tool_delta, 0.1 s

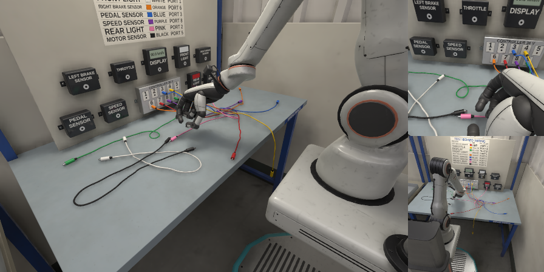R -83 354 664, -41 86 -31, -61 0 80, 15, tips 25 41 154, 25 92 157, 9 62 105, -14 57 94, -30 55 84. Base. Camera 422, -1 52 86, 100 2 0

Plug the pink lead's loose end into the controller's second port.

R500507511500500501501t500500500i500500500m500500500r500500499l501500500 B500500500
